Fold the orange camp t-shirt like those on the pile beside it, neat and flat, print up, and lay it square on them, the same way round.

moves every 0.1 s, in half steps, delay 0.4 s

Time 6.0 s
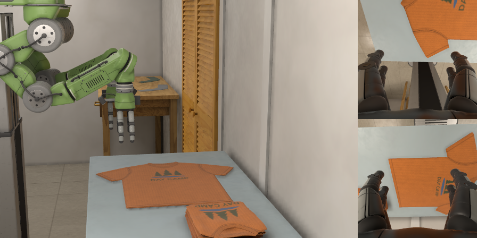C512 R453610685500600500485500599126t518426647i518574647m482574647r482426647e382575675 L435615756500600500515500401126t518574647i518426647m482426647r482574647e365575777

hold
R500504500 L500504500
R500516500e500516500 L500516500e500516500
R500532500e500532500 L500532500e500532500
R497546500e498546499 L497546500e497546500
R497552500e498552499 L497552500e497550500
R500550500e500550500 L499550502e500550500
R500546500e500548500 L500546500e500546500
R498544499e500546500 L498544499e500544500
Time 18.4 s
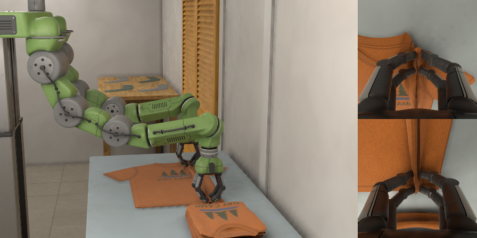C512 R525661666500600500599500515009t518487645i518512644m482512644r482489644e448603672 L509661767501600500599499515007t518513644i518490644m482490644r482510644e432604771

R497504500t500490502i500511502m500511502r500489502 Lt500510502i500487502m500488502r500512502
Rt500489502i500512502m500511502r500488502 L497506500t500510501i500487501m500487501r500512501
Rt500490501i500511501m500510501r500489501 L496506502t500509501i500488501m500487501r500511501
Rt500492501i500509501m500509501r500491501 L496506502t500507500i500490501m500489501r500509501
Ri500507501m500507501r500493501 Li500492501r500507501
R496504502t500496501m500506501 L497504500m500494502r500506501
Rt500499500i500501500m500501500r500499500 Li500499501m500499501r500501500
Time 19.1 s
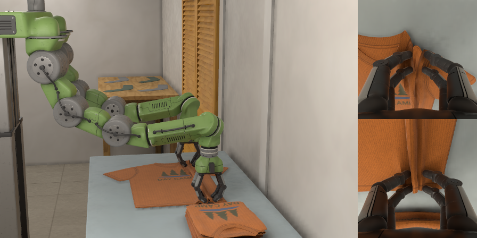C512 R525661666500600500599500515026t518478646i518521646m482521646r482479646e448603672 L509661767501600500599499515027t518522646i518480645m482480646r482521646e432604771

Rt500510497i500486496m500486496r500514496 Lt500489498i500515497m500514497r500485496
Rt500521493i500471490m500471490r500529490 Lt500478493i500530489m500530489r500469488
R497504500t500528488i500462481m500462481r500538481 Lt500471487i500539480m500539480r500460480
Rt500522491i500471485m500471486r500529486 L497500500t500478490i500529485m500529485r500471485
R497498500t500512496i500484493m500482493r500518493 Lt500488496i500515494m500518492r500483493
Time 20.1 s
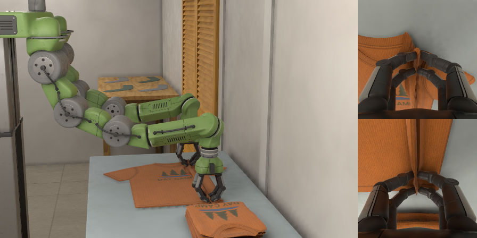C512 R525661666500600500599500515002t518489643i518507641m482509642r482491642e448604672 L509661767500600500599500515002t519511643i518493641m482491642r482508642e432604771

Rt500499501i500501501m500501501r500499501 Lt500501501i500498502m500499501r500501501
Rt500498501i500502501m500501501r500498501 Li500498501m500498501r500501501
Rt500496502i500504502m500504502r500496502 Lt500504502i500495502m500496502r500504502
Rt500494502i500507502m500507502r500493502 Lt500506502i500492502m500493502r500507502
Rt500493502i500508502m500508502r500492502 Lt500507502i500491502m500492502r500508502
R497506500t500493502i500508502m500508502r500492502 Lt500507502i500491502m500492502r500508502
R497506500t500494502i500507502m500507502r500493502 L497506500i500492502m500493502r500507501
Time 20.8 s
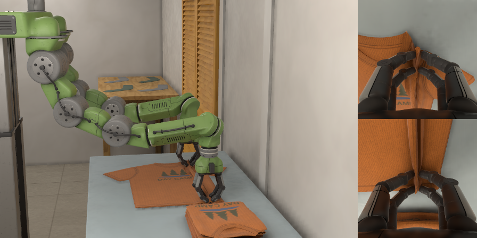C512 R525661666500600500599500515007t518488645i518511645m482511645r482489644e448603672 L509661767501600500599499515006t519512645i518490645m482489644r482510645e432604771

R497506500t500501500i500498500m500498500r500502500 Lt500502501i500496502m500496502r500504501
Rt500506498i500491497m500491497r500509497 Lt500498500i500502500m500502500r500497500
R497506500t500511497i500484495m500485495r500515495 Lt500493498i500509497m500509497r500489497
R497504500t500509497i500486495m500487495r500513495 L496506502t500489495i500515494m500515494r500484494
Rt500511495i500484493m500484493r500516493 Lt500484493i500522490m500521490r500478490
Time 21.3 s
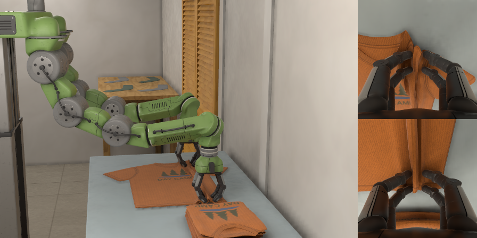C512 R525661666500600500599500515019t518483646i518517646m482517646r482483646e448603672 L509661767501600500599499515020t519518647i518482646m482483646r482518646e432604771

Rt500510497i500487495m500487495r500513495 Lm500518492r500482492
Rt500515493i500480490m500480490r500521490 L497502500t500482491i500523487m500526486r500475486
Rt500516493i500479489m500478489r500522489 L497504500t500482491i500524487r500474486
Rm500479489 Lr500475486
R497504500t500514494i500482491m500481491r500519491 Li500523488
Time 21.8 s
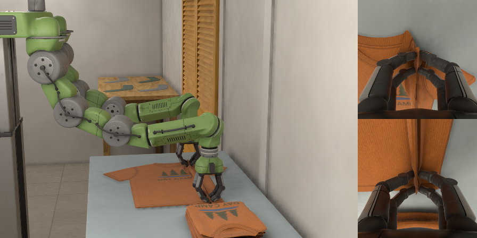C512 R525661666500600500599500515003t518490645i518508644m482509644r482491644e448603672 L509661767500600500599500515002t519510644i518492642m482491643r482508643e432604771

Rt500520490i500474485m500473485r500527485 Lt500479488i500529482m500531481r500470481
Rt500521489i500472483m500471483r500529483 Lt500478487i500530481m500532480r500469480
Rt500523486i500468479m500468479r500532479
Rt500524486i500467479m500467479r500533479
Li500530481
hold
Rm500467478r500533478
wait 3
R499496502 L499498502
R499490502 L499490502
R499484502i500467478 L499484502
R499478502 L499478502t500477487
R499474502 L499476502
R499474502 L498474503
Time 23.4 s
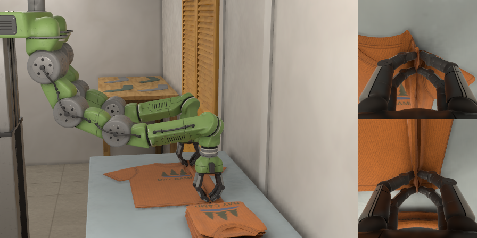C512 R525660666500600500599500515001t518490645i518508644m482508644r482492644e448603672 L509661767500600500599500515001t519509644i518493643m482491644r482507643e432604771

R500474503 L499474504
R502470504 L500472503
R503466502 L502468504
R502464504 L502464504
R502460504 L501462506
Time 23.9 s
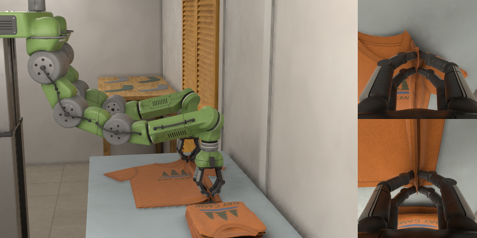C512 R525655667500600500599500515001t518490645i518508644m482508644r482492644e448601672 L510655767500600500599500515001t519509644i518493643m482491644r482508643e433602771

R502460504 L502458507
R504456505502500497500 L504456508501500498500
R505454509502500494500 L504452508501500496500
R507450510501502493500 L505450509502500494500
R509446512501500493500 L509448512501500493500
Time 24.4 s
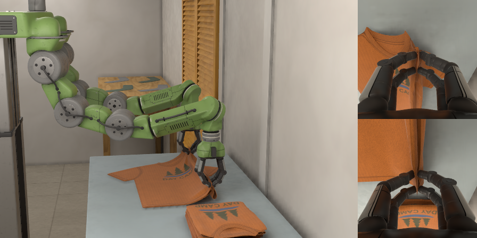C512 R526646667500600500599500515001t518490645i518508644m482508644r482492644e450597673 L511646768500600500599500515001t519509644i518493643m482491644r482508643e434598772

R509444515501500493500 L511446516502500491500
R512442517501500493500 L513444520502500491500
R515442519502500491500 L514440521502500491500
R516440522502500491500 L514440521502500491500
R516440522502500491500 L516440522502500491500
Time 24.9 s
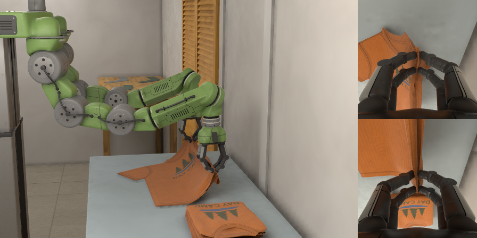C512 R529633670506600501599494515001t518491645i518508644m482508644r482492644e451593673 L513633771506600501599494515001t519509644i518493643m482491644r482508643e435593773

R516438522502500491500 L517438523502500491500r500468479
R516438522502500491500 L517436523502500491500
R514436524502500491500 L514438524502500491500
R514436521502500491500 L513438523502500491500
R513438520502500491500 L514440521502500491500
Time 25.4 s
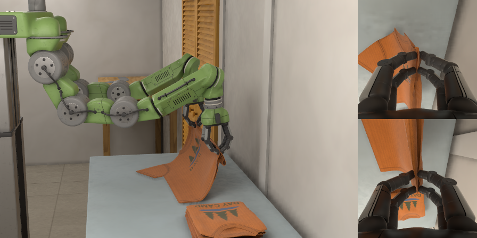C512 R534618675514599502598486515001t518491645i518508644m482508644r482492644e454586675 L518618777514599502598486515001t519509644i518493643m482491644r482508644e438585775

R511440519502500491500 L513442520502500491500
R511442519502500491500 L511440519502500491500i500530481
R511444516501500493500e511462509 L509442517501500493500e509482505
R509446517501500493500e506476505 L509448517501500493500e514466508
R508448516501500493500 L509450517502500494500
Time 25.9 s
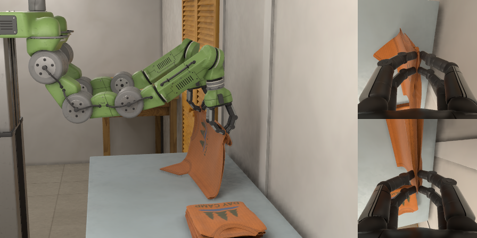C512 R539602681521598504596478515001t518491645i518508644m482508644r482492644e457578678 L523602782521598504597478515001t519510644i518493643m482491644r482508644e441577777

R507452513502500494500 L507452513502500494500
R506456512501500496500 L506456512501500496500
R506458512501500496500 L506458512499500494500
R506462512501500496500 L506462512499500494500
R504466511501500496500 L504466511501500496500i500530481
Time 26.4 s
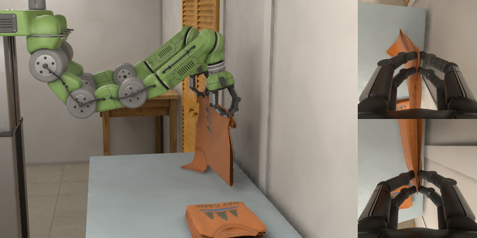C512 R542588685527596504595472515001t518491645i518508644m482508644r482492644e460570679 L527589786527596505595473514001t519510644i518493642m482492644r482508644e443568779

R503468510501500496500 L503468510501500496500
R502470507501500496500 L503470510501500496500
R502474507501500496500 L502474507m500532479
R502476507 L501476506501500496500
R501478506500500497500 L501478506
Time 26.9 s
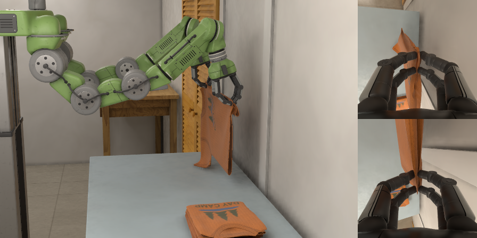C512 R545579688531595505594469514001t518491645i518508644m482508644r482493644e462564681 L529579789531595505594469514001t519510644i518493642m482492643r482508644e445562780

R499480504500500497500 L501480506
R499480504 L501480506501500498500
R499482504501500498500 L499484504
L498488503
hold
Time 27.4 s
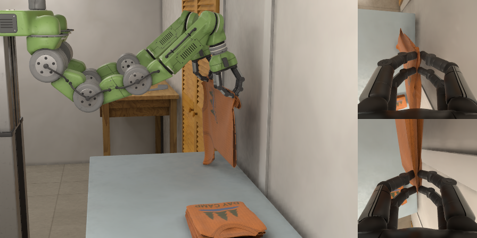C512 R546574690533594505593467514001t518491645i518508644m482508644r482493644e463560682 L530574791533594505593467514001t519510644i518493642m482492643r482508644e446558781

R497498500
L497498500
hold
hold
hold
R494498498 L496498499
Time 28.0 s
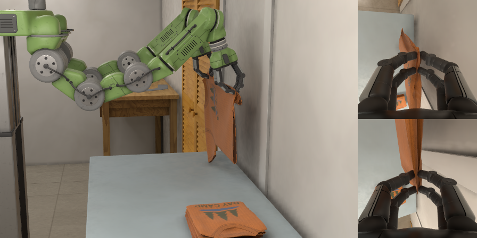C512 R547571690533594505593466514001t518491645i518508644m482508644r482493644e464559682 L531572792533594506593466514001t519510644i518493642m482492643r482508644e447557782

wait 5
L494498501
hold
R493500499 L493500499
R486504499 L488504499
R481508498 L482508497
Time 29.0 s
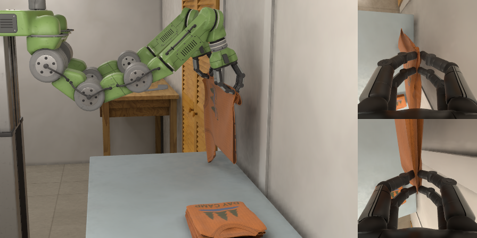C512 R546571690533594505593466514001t518491645i518508644m482508644r482493644e464559682 L531572791533594506593466514001t519510644i518493642m482492643r482508644e446557781

R480510497 L480510497
R478510496 L478510498
R478512496 L477512497
R477514497 L475514496
R472516496 L472518496
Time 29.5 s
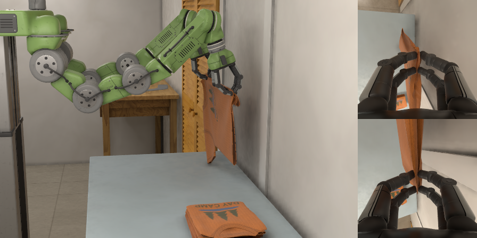C512 R544573690534594506593466514001t518491645i518508644m482508644r482493644e462562682 L528573791533594506593466514001t519510644i518493642m482492643r482508644e444559781

R471518495 L472518496
R468520496 L468520496
R465522496 L465522496
R464526495 L464526495
R462528493 L461530495
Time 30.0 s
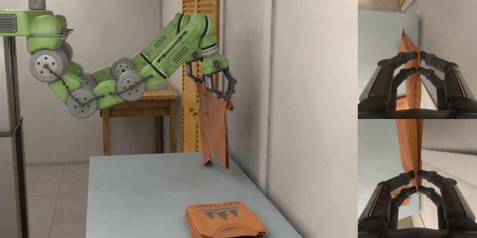C512 R538577689534594505593466514001t518491645i518508644m482508644r482493644e457567681 L522578790534594506593466514001t519510644i518493642m482492643r482508644e439565781

R458532493 L458532493
R455536493 L455536493
R452538493 L453538492
R452542493 L452542493
R451544492 L449544494
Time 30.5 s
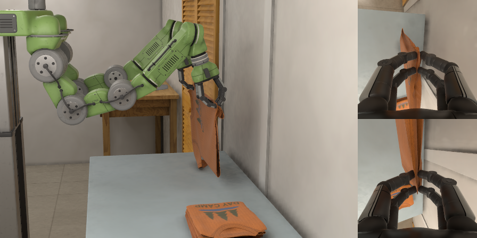C512 R529585687534594506593466514001t518491645i518508644m482508644r482493644e448576680 L513585789534594506593466514001t519510644i518493642m482492643r482508644e431574779

R448548492 L448546492
R448548492 L448548492
R446550491 L446550491
R446552491 L445552493e435532493
R443554492 L445554493
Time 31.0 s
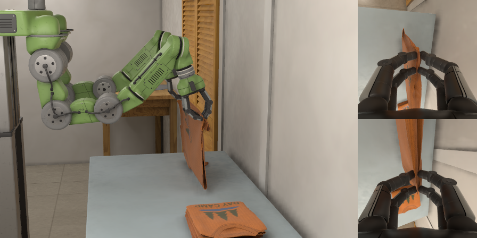C512 R516596686534594506593465514001t518491645i518508644m482508644r482493644e436588679 L501596787534594506593466514001t519510644i518493642m482492643r482508644e419585778

R443552492 L443552492
R446552491 L445552490
R448552492 L446554491
R448552492 L448552492
R449550491 L451550492
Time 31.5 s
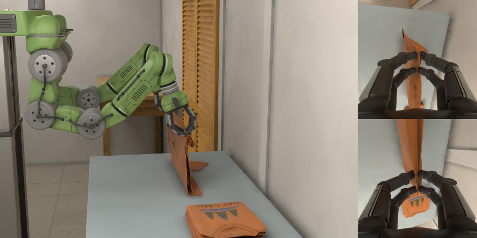C512 R502610683534594506593465514001t518491645i518508644m482508644r482493644e422601678 L487610785534594506593466514001t519510644i518493642m482492643r482508644e403596776

R451550492 L451550492e441528495
R453548492 L453548492
R455546493 L455544493
R459540494 L459540494
R461540495 L461540495
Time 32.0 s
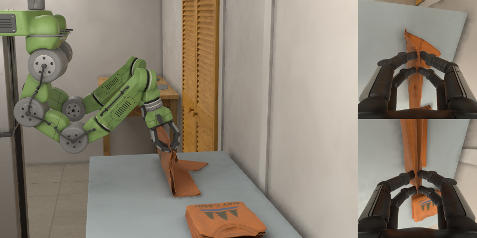C512 R489623681534594506593465514001t518491645i518508644m482508644r482493644e408613677 L474624783534594506593466514001t519510644i518493642m482492643r482508644e387605775

R464538495 L464538495
R466534494 L466536494
R469532494 L468532496
R471530495 L471528495
R475526496 L474524498
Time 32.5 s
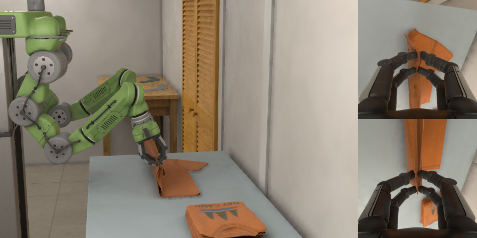C512 R479635680534594506593466514001t518491645i518508644m482508644r482493644e395621677 L463635781534594506593466514001t519510644i518493642m482492643r482508644e374611774

R477522497 L477524497
R480520497 L480522497
R481518498 L481518495
R482518497 L482516497
R484516498 L484516498
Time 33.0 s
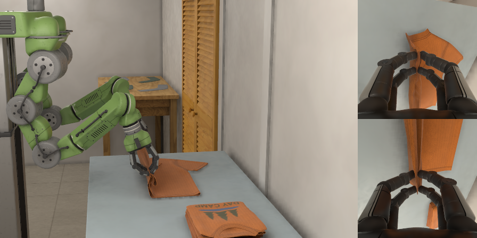C512 R472642679534594506593466514001t518491645i518508644m482508644r482493644e386624677 L456642780533594506593466514001t519510644i518493642m482492643r482508644e365614774

R485516496 L486516499
R488510499 L488512499
R493506499 L493506499
hold
hold
